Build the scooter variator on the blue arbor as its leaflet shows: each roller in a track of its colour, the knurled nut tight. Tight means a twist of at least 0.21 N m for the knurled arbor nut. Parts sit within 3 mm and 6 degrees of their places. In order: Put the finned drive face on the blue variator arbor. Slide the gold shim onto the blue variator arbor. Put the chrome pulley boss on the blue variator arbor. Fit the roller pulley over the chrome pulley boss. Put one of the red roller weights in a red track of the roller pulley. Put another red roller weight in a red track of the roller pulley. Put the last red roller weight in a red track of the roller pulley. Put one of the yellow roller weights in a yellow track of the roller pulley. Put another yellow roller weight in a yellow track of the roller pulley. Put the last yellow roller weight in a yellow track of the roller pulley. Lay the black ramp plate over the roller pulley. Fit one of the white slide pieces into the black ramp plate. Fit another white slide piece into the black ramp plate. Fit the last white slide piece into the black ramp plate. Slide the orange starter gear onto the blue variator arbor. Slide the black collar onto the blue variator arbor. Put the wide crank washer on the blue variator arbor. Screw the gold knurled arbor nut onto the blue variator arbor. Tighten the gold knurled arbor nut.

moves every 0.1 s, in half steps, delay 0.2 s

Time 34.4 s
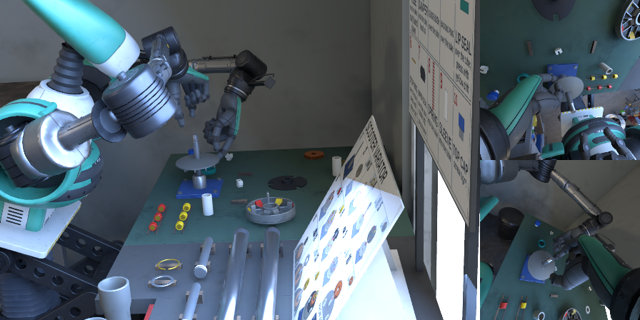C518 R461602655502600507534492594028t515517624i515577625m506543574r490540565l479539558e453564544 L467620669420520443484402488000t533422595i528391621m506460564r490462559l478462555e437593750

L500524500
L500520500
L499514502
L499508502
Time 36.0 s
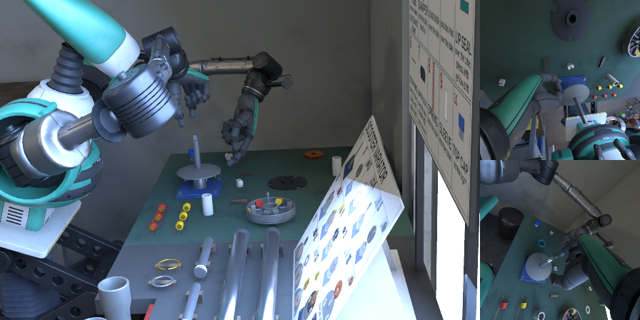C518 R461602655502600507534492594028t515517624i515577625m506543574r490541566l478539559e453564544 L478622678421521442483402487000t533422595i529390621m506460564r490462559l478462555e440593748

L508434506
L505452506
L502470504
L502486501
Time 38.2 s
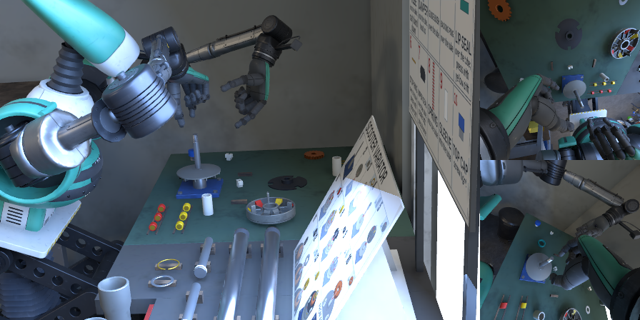C518 R461602655502600507534492594028t515517624i515577625m506543574r490541566l478539559e453564544 L488605682421531447472405486055t515501625i515405625m506457574r490460566l478461559e447588743

L602544526518526441500t500490485i501510487
L602546526517526438500t500491490i501510494
L601548528517524438500t501491496i501503498
L601548528517524438500t501497499i501504500
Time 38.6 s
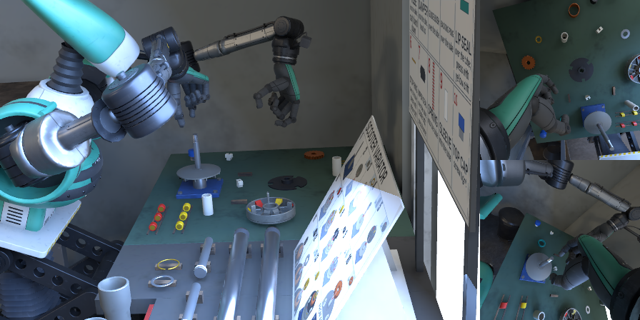C518 R461602655502600507534492594028t515517624i515577625m506543574r490541566l478539559e453564544 L509616688432565466436425485031t516486610i516422609m506457574r490460566l478461559e452586738

L601548528517524438500t500497500e495512506
L598550528518524441500t500498500e494516508
L589546527515522444500t500501500i500501500e489520512
L575540522512520452500t500498499i500505498m500500499r500500499l500500499
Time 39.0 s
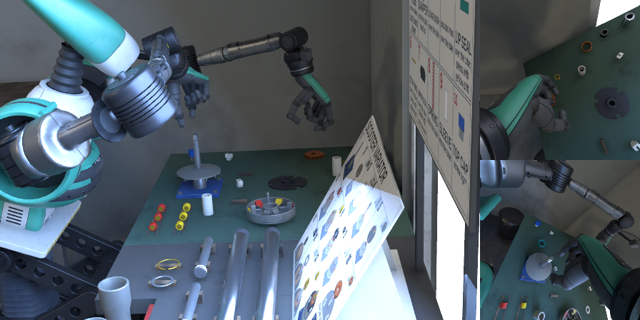C518 R461602655502600507534492594028t515517624i515577625m506543574r490541566l478539559e453564544 L533627695463592486408461493021t516479607i517428608m506457574r490460566l478461559e453588738

L556528518510514463500t501499500i500501500m500499500r500500501l501500500
L535520513507508476500t500497499i500502499m500500499r500500499
L518510506503504485500t501500500i499498500m500500501r500500501l500500501
L506504502t500501500i500498500
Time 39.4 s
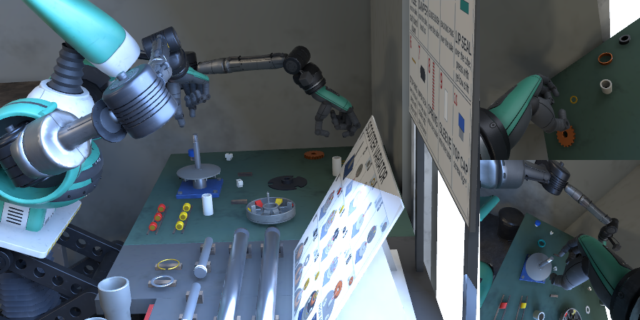C518 R461602655502600507534492594028t515517624i515577625m506543574r490541566l478539559e453564544 L550636700494600498400494505018t517477606i517432607m506456574r490460565l479461559e452592739

hold
L500500500
hold
hold
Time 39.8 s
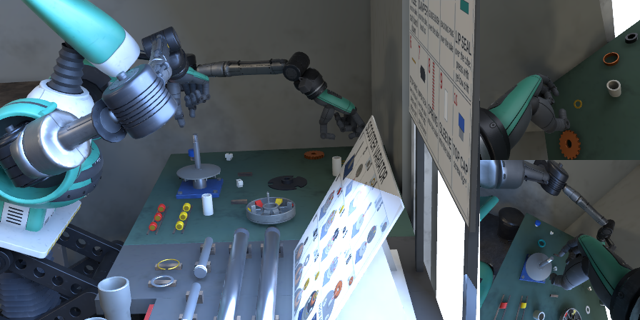C518 R461602655502600507534492594028t515517624i515577625m506543574r490541566l478539559e453564544 L553638701500600500400500507019t517477606i517429607m506456575r490460566l478461560e451593739

hold
L499520492500502500500
L499542484
L500554480
L500554480
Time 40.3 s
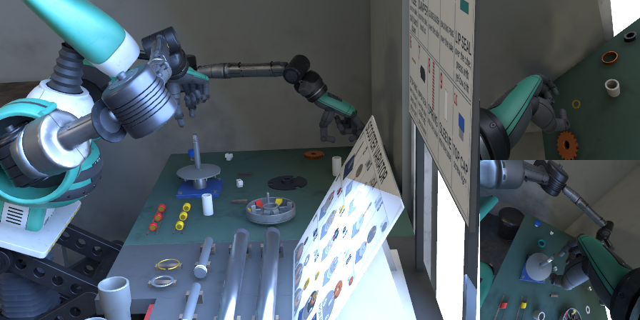C518 R461602655502600507534492594028t515517624i515577625m506543574r490541566l478539559e453564544 L553641700500600500400500508019t517477606i517429607m506456575r490460566l478461560e452594739

L499544487
L499528494
hold
L498504499
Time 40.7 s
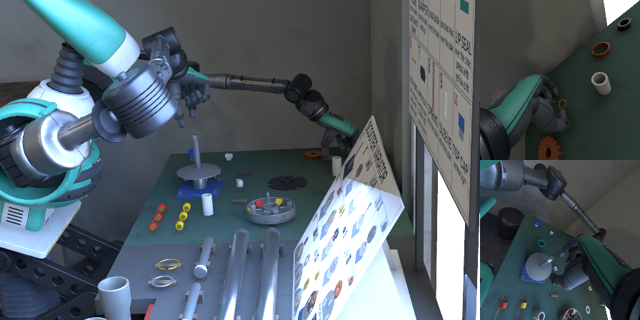C518 R461602655502600507534492594028t515517624i515577625m506543574r490541566l478539559e453564544 L553651697500600500400500508019t517477606i517429607m506456575r490460566l478461560e453598738

L498504499502500501500t500500501
Li500500501
hold
Li499500501
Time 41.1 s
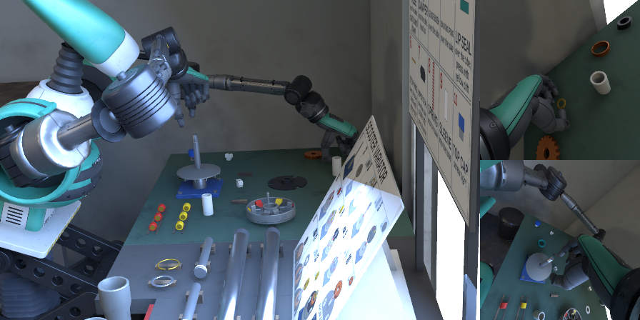C518 R461602655502600507534492594028t515517624i515577625m506543574r490541566l478539559e453564544 L553652697500600500400500507019t517477606i517429607m506456575r490460566l478461560e453598738

Lt501497500i500502501
Lt501495500i501505501
hold
Li500505500
Li500505500
L499504502t500498500
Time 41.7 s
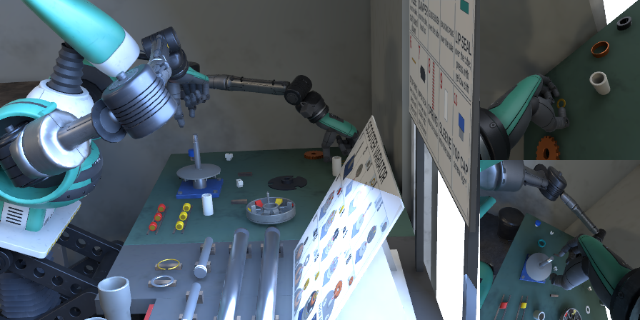C518 R461602655502600507534492594028t515517624i515577625m506543574r490541566l478539559e453564544 L553652697500600500400500508013t517473606i518434607m506456575r490460566l478461560e453598738

Lt500497500i500504500
Lt500499500i500500501
Lt500499499i500502499m500500499r500500499l501500499
Lt500496498i501504498m500500497r500500497l501500497
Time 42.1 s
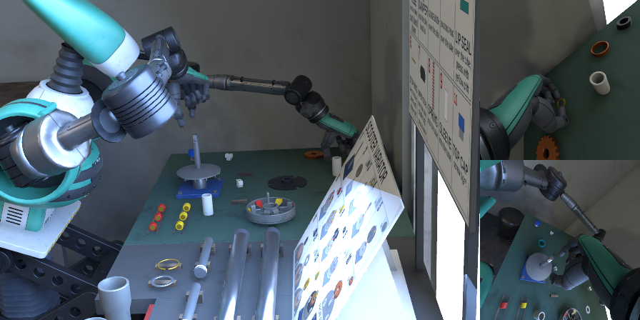C518 R461602655502600507534492594028t515517624i515577625m506543574r490541566l478539559e453564544 L553652697500600500400500508009t517471606i518438608m506456575r490460566l478461560e453598738

Lt500495498i501506498
Lm500500497r500500497l501500497
Lm500500497r500500497l501499497
Lm500500497r500500497
hold
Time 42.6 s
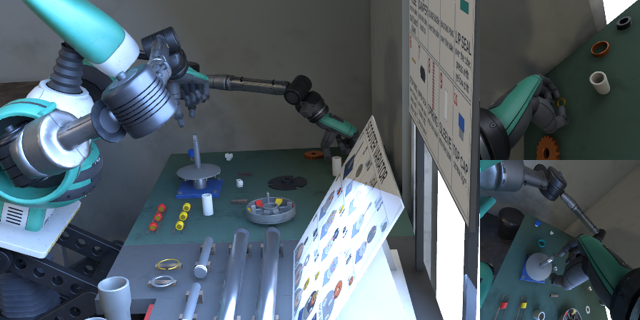C518 R461602655502600507534492594028t515517624i515577625m506543574r490541566l478539559e453564544 L553652697500600500400500508008t518471606i518437608m506456572r490460563l479461557e453598738

R502500497498498499500 L499502502500502500500i501506497m500500497r500500497l500500498
R517502483497490500500 L493484500500506500500
R536504464497482500500 L484464496500514500500m500500497r500499497l500500498
R558508440497470500500 L463450486500532500500e475480524
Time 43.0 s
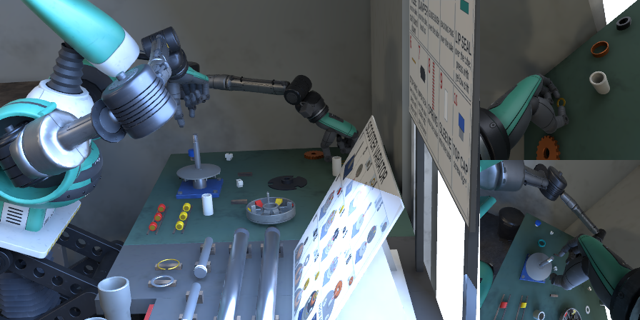C518 R461602655503600507533493594028t515517624i515577625m506543574r490541566l478539559e453564544 L553651697500600500400500508008t518470607i518437608m506456568r490460560l479460554e453598738

R573510419494460501500 L443448476502552501500m500500497l500499499e466480530
R583512409494454501500 L430448474502564501500m500499498r499499499e463486530
R588514408493452500500 L424446472499568502500
R579514417493456500500 L422448471499570502500
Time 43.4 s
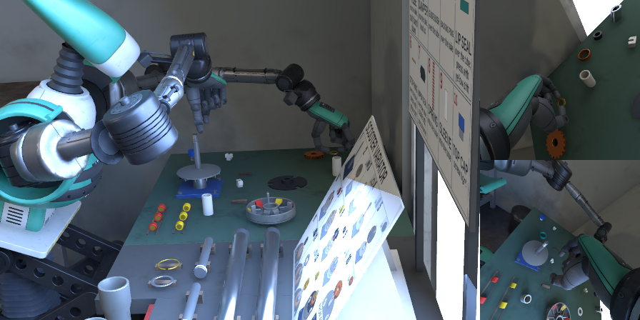C518 R473603643501600504513496599028t515517624i515577625m506543574r490541566l478539559e453574537 L545643694501600501405500531008t518470607i518437608m507456565r491459557l479460552e448595742

R565510431496462499500 L421446470500572503500m500499499r500499499l500499499
R545506451496474499500 L421446470500572503500
R528502471496484499500 L421444470499572502500
R511500488 L421444470498572503500
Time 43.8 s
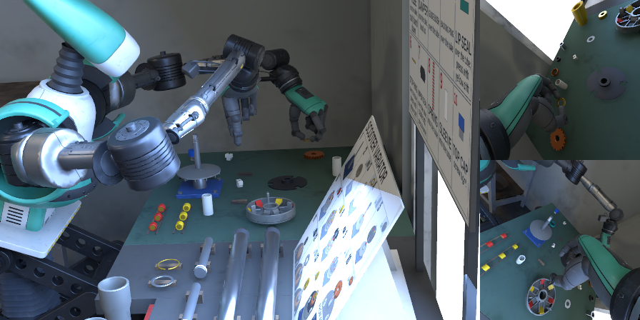C518 R490606625500600501480499598028t515517624i515577625m506543574r490541566l478539559e454584535 L529631688501600501433500574009t518470607i518437608m506455563r490458557l478459551e441594747

R502500497 L421446470499572504500e509486494
Re498492499 L422446468500572503500
R500500500500500500500 L422448468500572503500
L416462469500572503500
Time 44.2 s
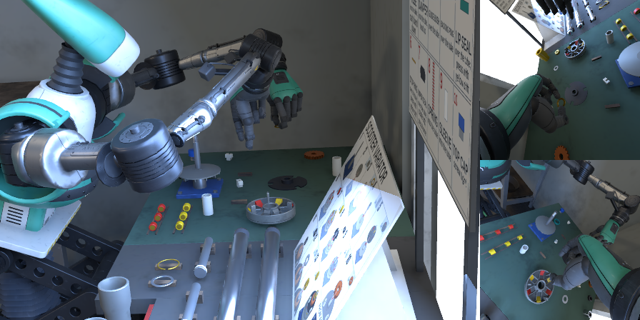C518 R493607621500600500473500596028t515517624i515577625m506543574r490541566l478539559e455584536 L512619681501600500480500598009t518470607i518437608m506455563r490458556l478458551e441592747

L413478467500572503500
L408490466500572503500
L407498465500570503500e517498487
L407500465500570503500e518494486
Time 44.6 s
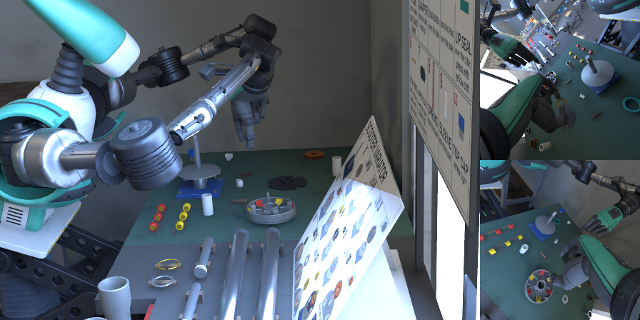C518 R493607621500600500473500596028t515517624i515577625m506543574r490541566l478539559e455583536 L494611674501600500533500594009t518470607i518437608m506455563r490458556l478458551e444590745

L410500465502570501500
L419500469502562501500
L434502475500550503500
L459508485500532503500
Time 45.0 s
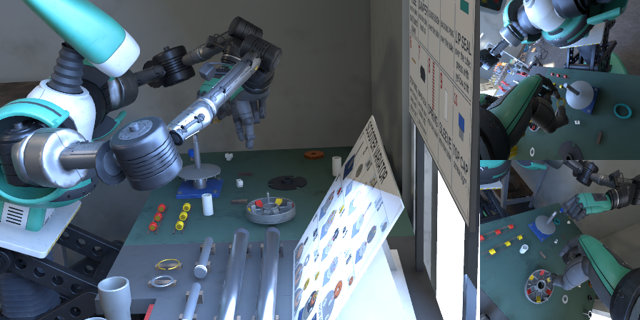C518 R493607621500600500473500596028t515517624i515577625m506543574r490541566l478539559e455583536 L474611667501600500576499565009t518470607i518437608m506455563r490458556l478458551e448590742

L479514492500516503500t499497498r500499500
L491512496t499498498i501505498
Lt499500499i501503499m500501501l500500501
Lm500501502r500501502
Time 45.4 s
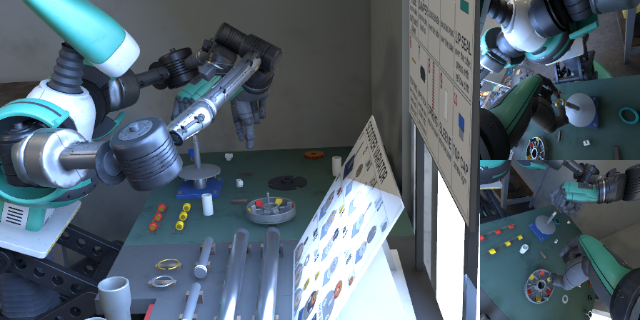C518 R493607621500600500473500596028t515517624i515577625m506543574r490541566l478539559e455583536 L464612663500600500590500543009t518470607i518437608m506455563r490457556l478458551e452591739

Lm500501503l501501502
Lt500497499i500504499r500501502l501501502
hold
hold
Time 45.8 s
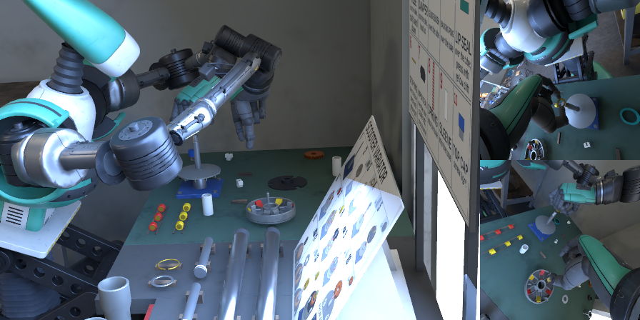C518 R493607621500600500473500596028t515517624i515577625m506543574r490541566l478539559e455583536 L464613663500600500590500543009t517471607i518438608m506456565r490458558l478459552e452591739

hold
L500510500499500502500
L498520499498500503500
L498520499
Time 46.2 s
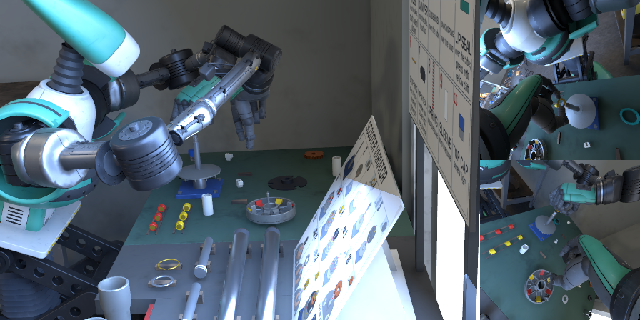C518 R493607621500600500473500596028t515517624i515577625m506543574r490541566l478539559e455583536 L464613663500600500590500543009t517470607i518438609m506456566r490458559l479459553e452591739

L500514500
L500508500
hold
hold
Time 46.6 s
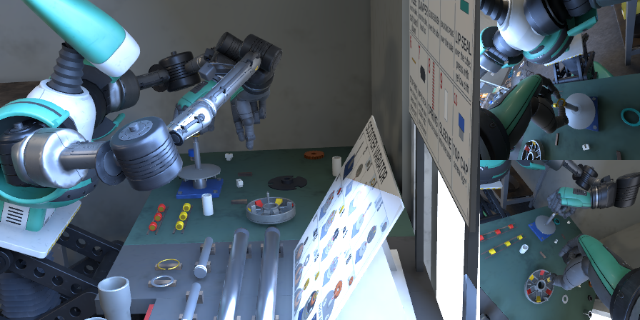C518 R493607621500600500473500596028t515517624i515577625m506543574r490541566l478539559e455583536 L464617663498600499590502543009t517470607i518438609m506456566r490458559l479459553e451593739

hold
hold
L500506500508502503500
L500516497514502508500
L500526497519500508500
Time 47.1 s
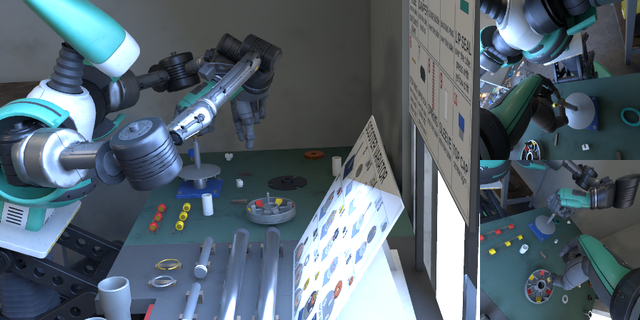C518 R493607621500600500473500596028t515517624i515577625m506543574r490541566l478539559e455583536 L464617663498600500590502543009t517470607i518438609m506456566r490458559l479459553e451593740

L501534498520500510500
L501538498520500510500e518504481
L500542497517500507500t500498499i500502499m500500501
L501544498515500506500t500497499i500503499
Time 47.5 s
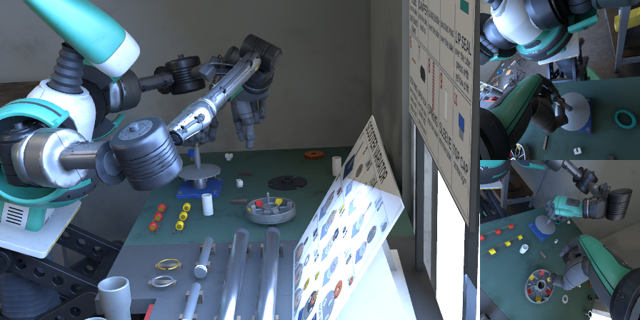C518 R493607621500600500473500596028t515517624i515577625m506543574r490541566l478539559e455583536 L464624663491599514590503543006t517470606i518441607m506456566r490458559l479459553e455595735

L500544500515500506500
L498536499514500505500t501497499m500500499
L498528499509500504500r500500499l500500499
L500516500
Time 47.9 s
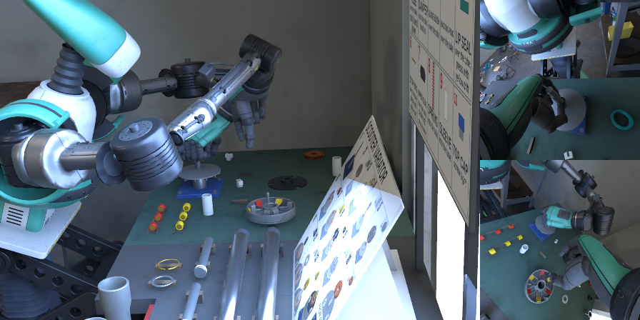C518 R493607621500600500473500596028t515517624i515577625m506543574r490541566l478539559e455584536 L464633663486596525590502543005t517468606i518441607m506456566r490458559l479459553e458597732

L497506500t500497498
hold
Lm500500501r500500501l500500501
L500500500i501504499
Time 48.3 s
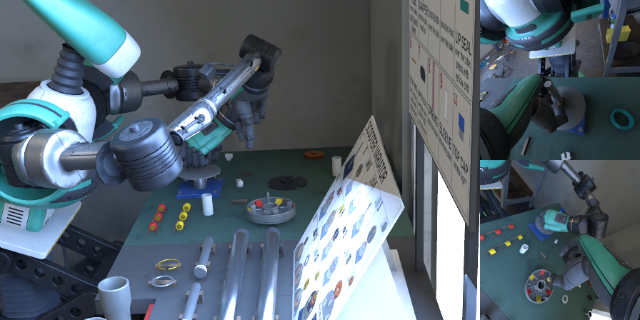C518 R493607621500600500473500596028t515517624i515577625m506543574r490541566l478539559e455584536 L464635663484595528590502543005t518468607i518441607m507456565r490458558l478459552e459599730

Lt500496497m500500499r500499500
Lt500495497i501505498r499499499l501499499
R500498500
Li501506498m500499498r500499498l500499498
hold
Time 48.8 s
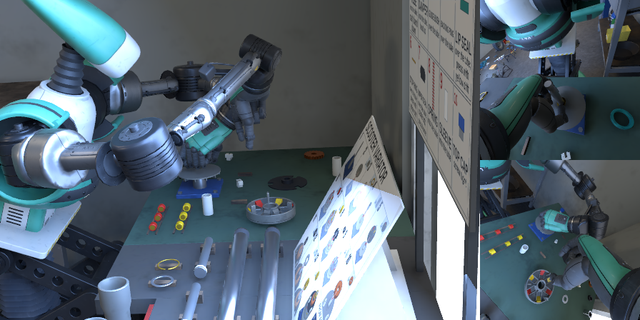C518 R493607621500600500473500596028t515517624i515577625m506543574r490541566l478539559e455584536 L464635663484595528590502543005t518468607i519441607m507456565r490457558l479459553e460599730

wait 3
Lt500497498i500503499
Lt500501500i500501500
Li500499500
L500500500t500502500i500498500
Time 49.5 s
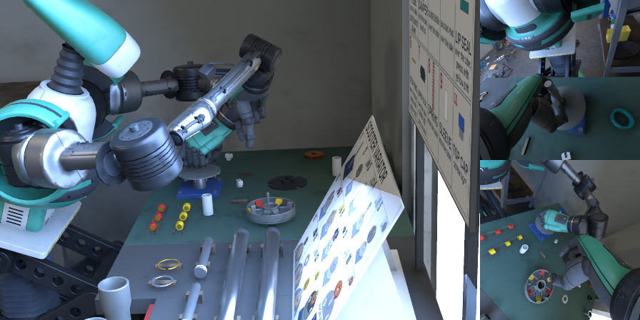C518 R493607621500600500473500596028t515517624i515577625m506543574r490541566l478539559e455584536 L464635663484595528590502543005t518468607i519441607m507455563r490457556l478458551e460599730

Lt500503500i500497500
Lt500504500i500496500
Lt499505500i499493500m500501504r500500503l500500502
Lm500502507r500502506l501502505
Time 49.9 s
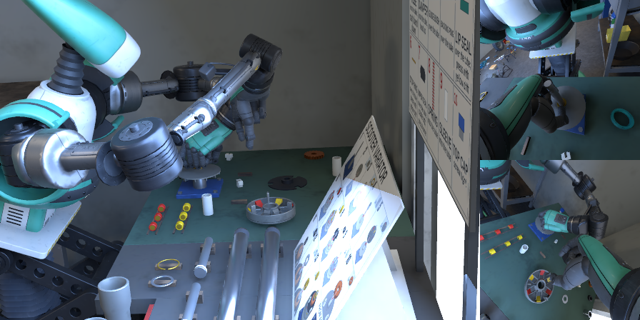C518 R493607621500600500473500596028t515517624i515577625m506543574r490541566l478539559e455584536 L464636663484595528590502543010t518471607i519438607m507455563r490457556l478458551e460599730

Lm500502508r500501503l500501503
Lm500500506r500502505l501502505
L500484497m500499504r500502504
L499462494
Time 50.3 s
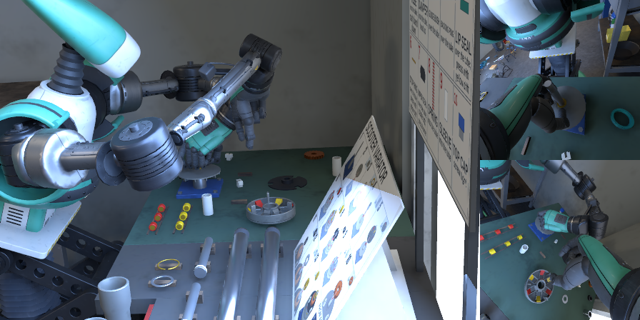C518 R493607621500600500473500596028t515517624i515577625m506543574r490541566l478539559e455584536 L464636663484595528590502543016t517475607i518432607m507457571r490458561l478460555e460599730

L504438488r500500502l500500502
L507418480i500499500
L522414476500490500500t499502499i499497500e517460476
L546426474500474500500
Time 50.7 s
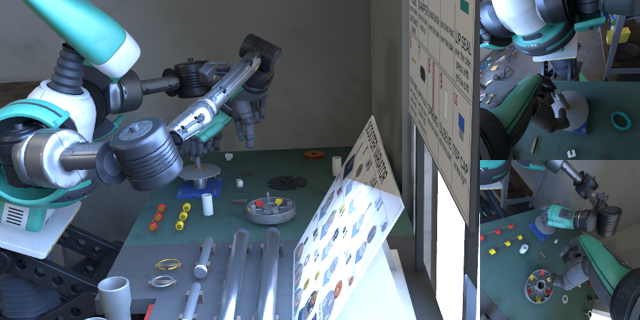C518 R493607621500600500473500596028t515517624i515577625m506543574r490541566l478539559e455584536 L465625661484595528590502543016t517475607i518432607m507456574r490460565l479461559e461596729

L570450474500454497500t500502500
L589478475498438496500
L601496476498428496500e500492497
L605500477498426496500e500490497
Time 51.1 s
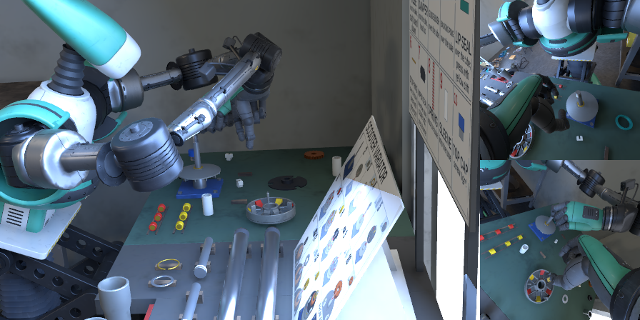C518 R493607621500600500473500596028t515517624i515577625m506543574r490541566l478539559e455584536 L476612655479595523577501564020t516478606i517429607m507456574r490460566l479461560e464589724

L602500477498426496500e498492499
L602504477498426496500e502496497
L602510477499426494500e501496498
L601522479500426493500
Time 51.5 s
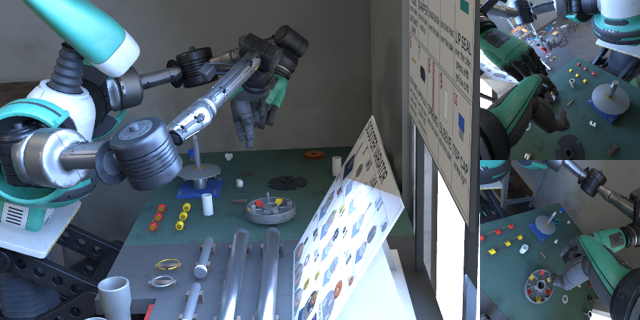C518 R493607621500600500473500596028t515517624i515577625m506543574r490541566l478539559e455583536 L498612649471595508532501595020t517478607i517429607m507456574r490460566l479461560e465587722

L598528480500426493500
L596534480500426493500
L595536477502426494500e502496494
L595536477502426494500e504490488
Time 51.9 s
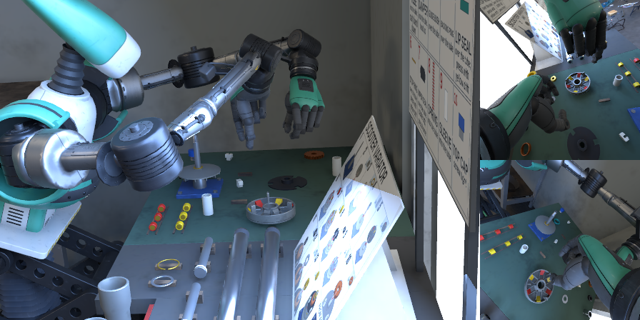C518 R493607621500600500473500596028t515517624i515577625m506543574r490541566l478539559e455584536 L520616644473596494478500597020t517478607i517429607m507456574r490460566l479461560e465587721

L595536477502424494500e510490480
L595536477502424494500e512488469
L595536477503426495500
L595534477503426495500
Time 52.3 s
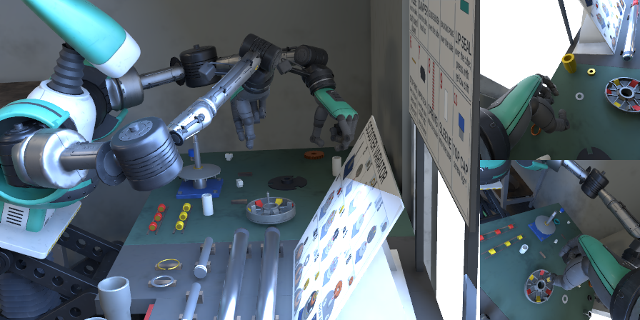C518 R493607621500600500473500596028t515517624i515577625m506543574r490541566l478539559e455584536 L541624639482597483430499571020t517478607i517429607m507456574r490460566l479461560e467586717

L587532479503432495500
L576528480503440495500
L556520484503454495500
L536514491501470496500
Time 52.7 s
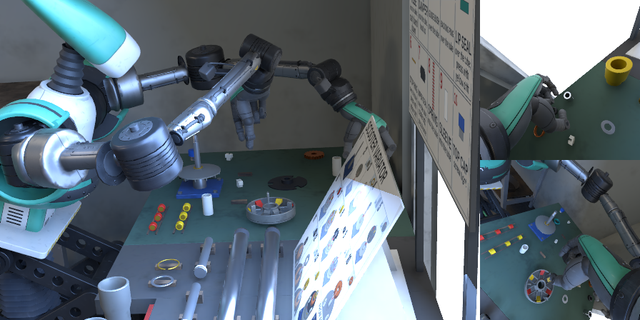C518 R493607621500600500473500596028t515517624i515577625m506543574r490541566l478539559e455584536 L560631634492598479404498527020t517478607i517429607m507456574r490460566l479461560e472584704

L520508497501484496500
hold
hold
hold
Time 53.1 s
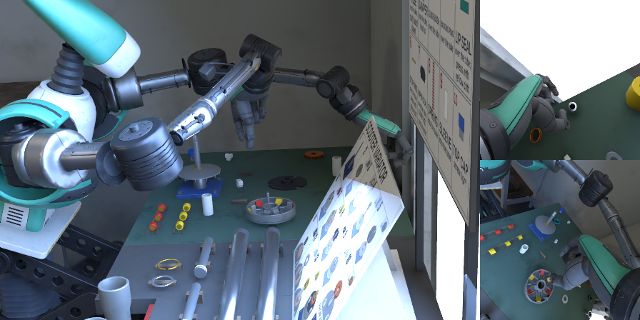C518 R493607621500600500473500596028t515517624i515577625m506543574r490541566l478539559e455584536 L568634632498598479400500508020t517478607i517429607m507456574r490460566l479461560e474585693

hold
L497516493
L498532486e504508488
L496544482
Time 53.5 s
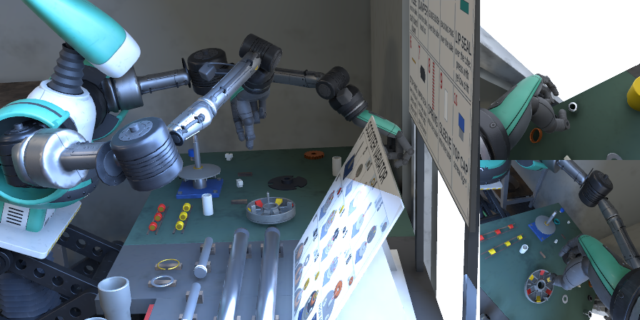C518 R493607621500600500473500596028t515517624i515577625m506543574r490541566l478539559e455584536 L568634632499598479400501508020t517478607i517429607m507456574r490460566l479461560e474585693

L497546483500498500500
L497540490
L498528496
L498520499
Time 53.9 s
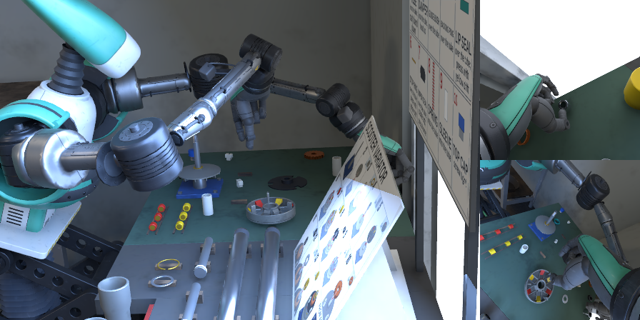C518 R493607621500600500473500596028t515517624i515577625m506543574r490541566l478539559e455584536 L567644628498598479400500507020t517478607i517429607m507456574r490460566l479461560e474588690

L500516500
hold
hold
hold
